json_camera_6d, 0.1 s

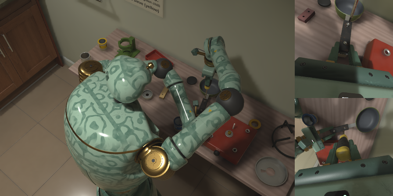R 277 -81 1380, 5 59 81, 41 -75 52, 28. L 258 73 1491, 33 -24 91, 92 29 -26, 25. Base. Camera 1308, -4 -59 -81
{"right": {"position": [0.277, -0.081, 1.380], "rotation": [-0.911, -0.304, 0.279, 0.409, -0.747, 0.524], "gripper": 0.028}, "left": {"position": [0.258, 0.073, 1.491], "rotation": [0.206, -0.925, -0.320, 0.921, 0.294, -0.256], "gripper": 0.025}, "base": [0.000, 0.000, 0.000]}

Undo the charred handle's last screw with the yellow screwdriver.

{"right": {"position": [0.276, -0.079, 1.380], "rotation": [-0.626, -0.613, 0.482, 0.778, -0.528, 0.340], "gripper": 0.000}, "left": {"position": [0.258, 0.073, 1.491], "rotation": [0.209, -0.925, -0.318, 0.920, 0.296, -0.258], "gripper": 0.000}, "base": [0.000, 0.000, 0.000]}
